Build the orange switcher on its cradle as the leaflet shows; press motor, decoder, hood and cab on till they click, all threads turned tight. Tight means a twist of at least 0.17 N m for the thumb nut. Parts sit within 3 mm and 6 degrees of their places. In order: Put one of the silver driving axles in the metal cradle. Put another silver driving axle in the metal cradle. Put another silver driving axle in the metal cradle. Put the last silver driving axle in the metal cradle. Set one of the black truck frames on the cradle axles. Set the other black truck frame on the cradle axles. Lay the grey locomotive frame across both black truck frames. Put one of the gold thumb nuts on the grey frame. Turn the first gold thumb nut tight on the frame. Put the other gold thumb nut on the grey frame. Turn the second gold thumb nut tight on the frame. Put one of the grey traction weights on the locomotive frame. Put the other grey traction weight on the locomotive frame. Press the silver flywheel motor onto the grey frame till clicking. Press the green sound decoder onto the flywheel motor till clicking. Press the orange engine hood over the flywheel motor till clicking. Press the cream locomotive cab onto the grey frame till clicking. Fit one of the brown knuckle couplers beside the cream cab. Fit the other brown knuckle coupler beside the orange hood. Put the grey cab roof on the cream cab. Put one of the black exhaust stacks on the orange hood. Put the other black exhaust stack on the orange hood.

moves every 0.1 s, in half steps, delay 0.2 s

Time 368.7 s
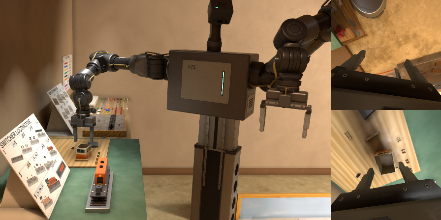C512 R412632653500600500599500483070e423537707 L596569497500600500589500454110e647475526

R500552500
R500538500
R500522500
hold
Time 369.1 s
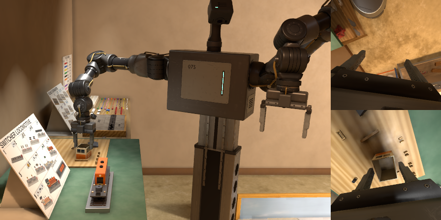C512 R412641653500600501599500483070e420538703 L596569497500600500589500454110e647475526

hold
hold
R500500500500500500472
hold
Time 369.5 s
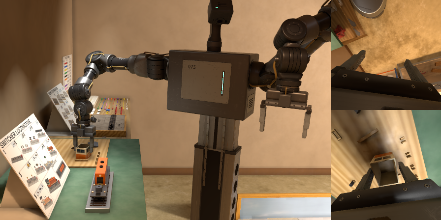C512 R412644653500600500599500483070e419538702 L596569497500600500589500454110e647475526

hold
hold
hold
hold
hold
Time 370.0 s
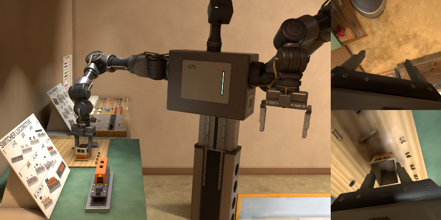C512 R412644653500600500599500483054e419538702 L596569497500600500589500454110e647475526

hold
R500490498
R501478496
R506466484500498500500
R514458466500496500500
R523456441500496500500
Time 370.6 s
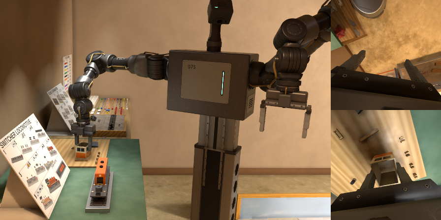C512 R412641653500600500599500483053e420538702 L596569497500600500589500454110e647475526

R528458419500494500500
R532464404500492500500
R537466396500492498500
R540468394501492498500
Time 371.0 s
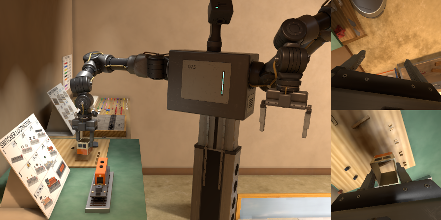C512 R416633640499600500599501487053e416538697 L596569497500600500589500454110e647475526

R540466392500492500500
R540468394500492500500e468492376
R540468394500492500500e477476372 Le500498500
R538466394500492500500e485458370 Le500498502
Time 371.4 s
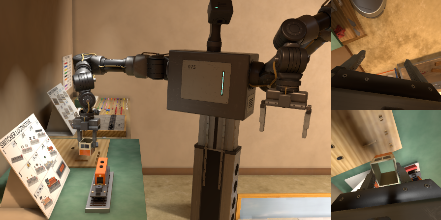C512 R424626618500600500600500492053e408539676 L596569497500600500589500454110e647475526

R540466392500492500500e497446367
R538466394500492500500e508436371
R538466394500492500500e517442376
R538464394500492498500
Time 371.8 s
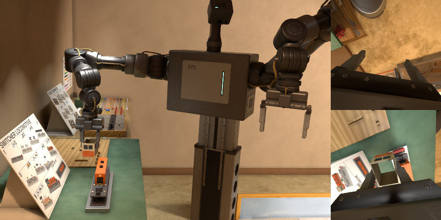C512 R432620597500600500600500498053e405532649 L596569497500600500589500454110e647475526

R540466394500492498500e533458389
R538466394498492500500e540452394
R538466392498492500500e545458398
R538468394500492500500e547472406
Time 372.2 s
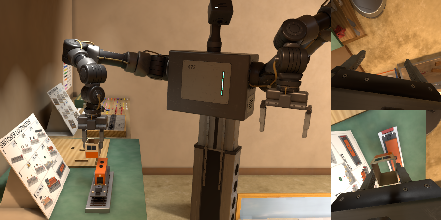C512 R440613575500600501600500504053e409522625 L596569497500600500589500454110e647475526

R539468396500494500500e552478409
R535480407498496500500
R530494419498496500500
R522518439
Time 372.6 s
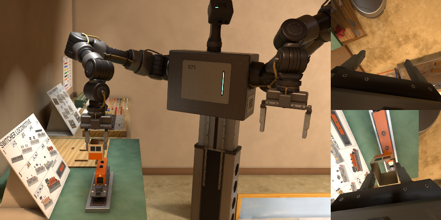C512 R447606554500600501600500508053e419515605 L596569497500600500589500454110e647475526

R513538462
R506550482
R502548493
R500534500
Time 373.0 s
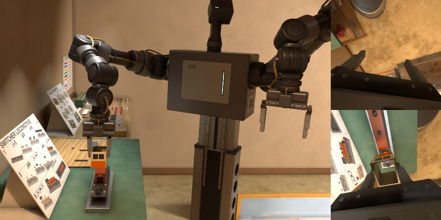C512 R451611543500600500600500510053e426517594 L597569497500600500589500454110e647474526

R500520502
R500510500
hold
hold
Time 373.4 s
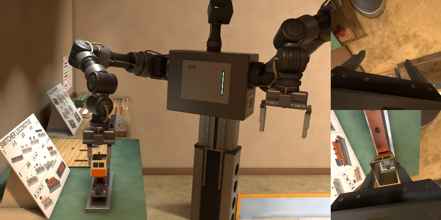C512 R451617542500600500600500510053e426522592 L596569497500600500589500454110e647474526

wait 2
R500516502
R500534500
R500548500e504524491
R500550500500498500500
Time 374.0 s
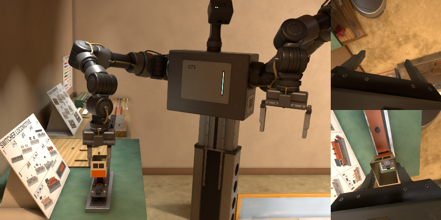C512 R451620542500600500600500510053e426525591 L596569497500600500589500454110e647475526

R500546502
R501536504
R499526504
R499518502
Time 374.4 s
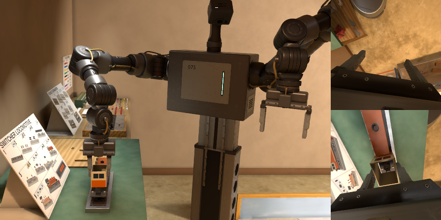C512 R451628542500600500599500511053e427529590 L596569497500600500589500454110e647475526

R500512500
R500508502
R500504502
R500502502
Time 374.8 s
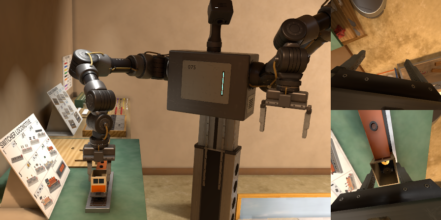C512 R451633543500600500599500510053e427532589 L596569497500600500589500454110e647475526

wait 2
R500508502
R500512502
R500518502
R500522502
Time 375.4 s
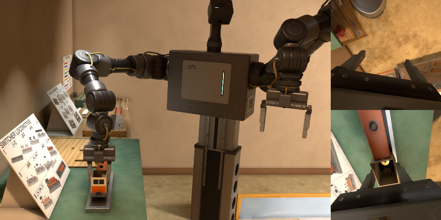C512 R451633543500600500599500510053e427532589 L597569497500600500589500454110e647475526

R500524502
R500524502
hold
hold
hold
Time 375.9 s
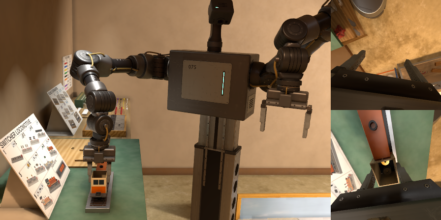C512 R451633542499600500599501510053e428533589 L597569497500600500589500454110e647475526

R500520502
R500514502
R500508502
R500500502
R500498502
R500496502
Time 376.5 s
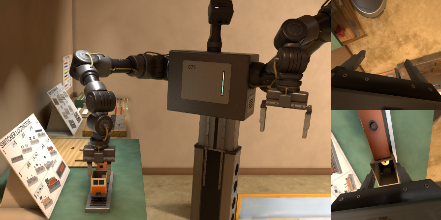C512 R451633542500600500599500510053e427533589 L597569497500600500589500454110e647475526

R500494502
hold
hold
hold
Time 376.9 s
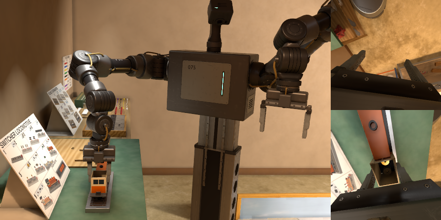C512 R451633543500600500599500510053e427533589 L596569497500600500589500454110e647475527

R500500502
R500502502502500500511
R500502502
hold
hold
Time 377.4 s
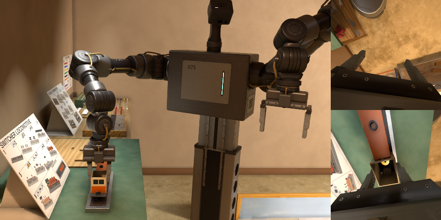C512 R451633542500600500599500510053e427533589 L596569497500600500589500454110e647475526

hold
hold
R500492500
R500480500
R500458502
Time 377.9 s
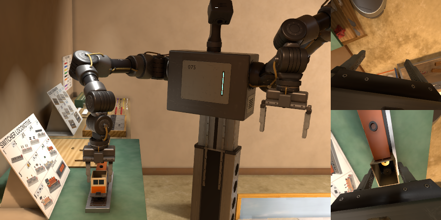C512 R451633543500600501599500510064e427533589 L596569497500600500589500454110e647475526

R499440504500498500464e495456512
R495432514500492500500e489448521
R489438530500486500500e483452531
R480458552500474500500
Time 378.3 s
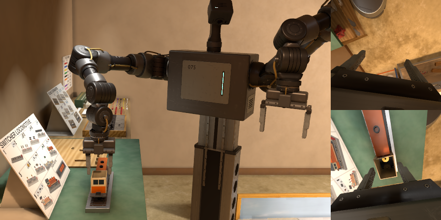C512 R451624543500600500599500511056e426528591 L596569497500600500589500454110e647475526

R472480573500464500500
R464496591500454500500
R461504602500450500500
R458508607502448500500
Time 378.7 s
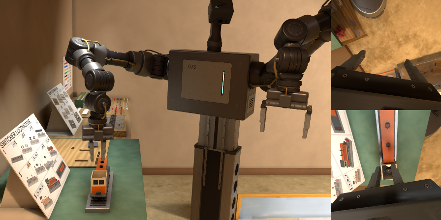C512 R446617557500600500594500535028e418520604 L596569497500600500589500454110e647474526

R460510606502446500500e458502599
R458510607502446500500e463504604
R459510604500446500500e469506608
R458510605500446500500
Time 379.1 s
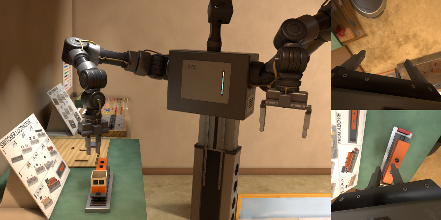C512 R439618576500600500577500564028e411520619 L596569497500600500589500454110e647474526

R458510607500446500500
R456510605502446500500
R456512605502446500500e495540631
R455514602500446500500
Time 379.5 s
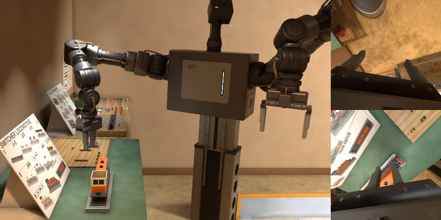C512 R430620597500600500548500588028e406523643 L596569497500600500589500454110e647474526

R453518604500446502500
R453518602500446502500
R450516599500446500500
R445514598500446500500
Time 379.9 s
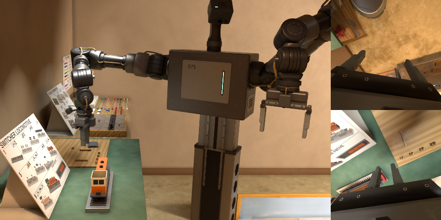C512 R421623618500600500512500599028e407531670 L596569497500600500589500454110e647474526

R441512597500446500500
R433508588500444502500e540516579 Le500500502
R424504576500442502500e528492555
R408502561502440501500e514484525
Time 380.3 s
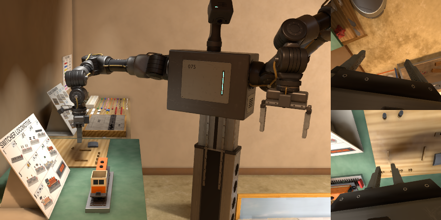C512 R410626638501600499475501597028e415540693 L596569497500600500589500454110e647474526

R398502539500440502500
R394504511500440502500
R393504485500440502500
R396506461500440502500
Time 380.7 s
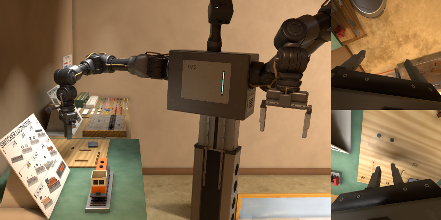C512 R391626649501600500439501579028e418539700 L597569497500600500589500454110e647474526

R402508444501442506500
R401508429508444523500
R401506423514444542500
R406508420512446551500
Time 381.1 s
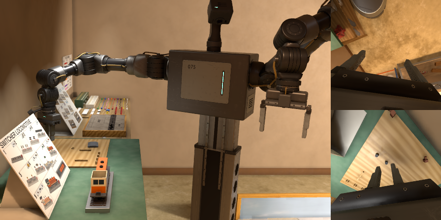C512 R371628642498600500412498548028e411538686 L596569497500600500589500454110e647474526

R415512422507450546500
R435524434503460528500
R452536446499470513500
R473542463499480504500
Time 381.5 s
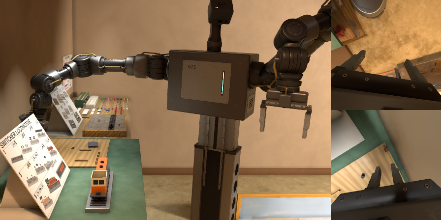C512 R353630628469595502406469514028e407539673 L596569497500600500589500454110e647474526

R487542479
R497532488499496502500
R501520494
R502510500
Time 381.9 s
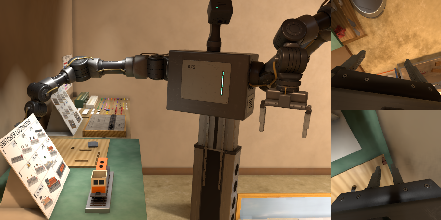C512 R347638622466594498406466503028e406543665 L596569497500600500589500454110e647474526

hold
R500502500
hold
hold
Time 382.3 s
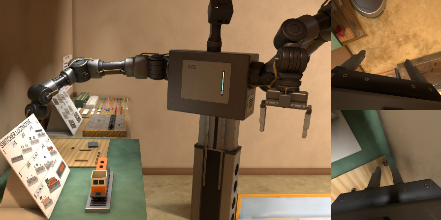C512 R347640622465594498406466503028e406544664 L596569497500600500589500454110e647474526

hold
R496514499502494500500e499500488
R492528500502490500500e497508480
R487534499502492500500e498514476
R487534499502496500500
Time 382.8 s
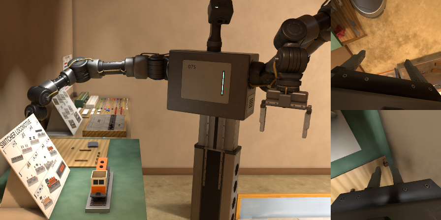C512 R347642622466594498406466501028e406544663 L596569497500600500589500454110e647474526

R491524498
R496514499
R498506500
hold
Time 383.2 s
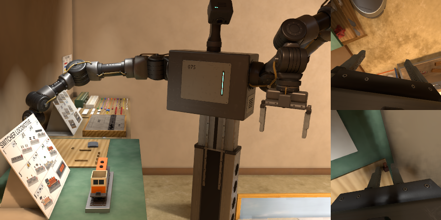C512 R345648622466594498406466498028e405547658 L596569497500600500589500454110e647474526

hold
R500500500500500500472
hold
hold
hold
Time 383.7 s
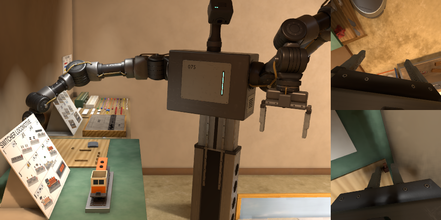C512 R344649622466594498406466498028e406548658 L596569497500600500589500454110e647474526

hold
hold
hold
hold
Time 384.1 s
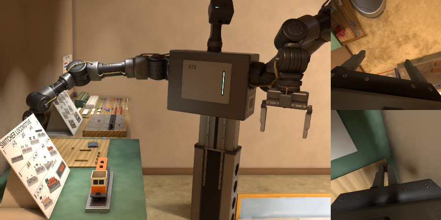C512 R345648622466594498406466498011e406548658 L597569497500600500589500454110e647474526

hold
R500494500
R503484503
R511470512
R527462524500500498500
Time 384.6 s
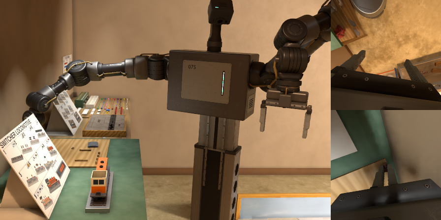C512 R345648622466594498406466498011e406548658 L597569497500600500589500454110e647474526

R551464539500500482500
R573472554502498465500
R590482565503498452500
R601486570502498450500
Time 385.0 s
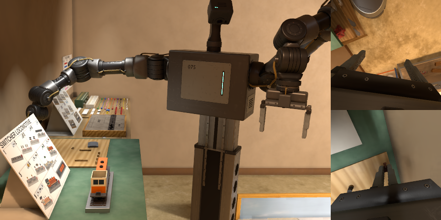C512 R350642626470595497405470498011e406543667 L596569497500600500589500454110e647474526

R604486565502498465500
R605484559
R608484546
R612482528
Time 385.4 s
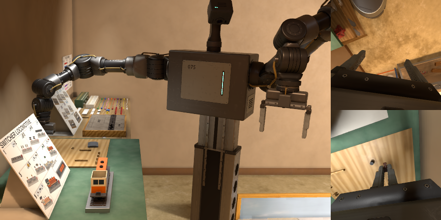C512 R369638639498600498400498496011e409540679 L596569497500600500589500454110e647474526

R611484500500498498500
R607484474
R599486451
R593486434
